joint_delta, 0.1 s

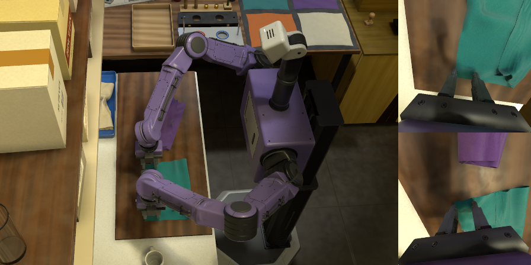R joints 122 1 51 84 -29 -73 -7, 492 29 25, 0 0 -100, -100 2 0, 34. L joints 129 45 42 106 90 78 -68, 494 234 25, 0 0 -100, -100 2 0, 35. Torso joints 742. Base. Camera 494 979 1540, -11 -58 -81, -99 10 6

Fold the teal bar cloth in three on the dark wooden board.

R490496493501489516498500 L485498499500495484511500 B500500500
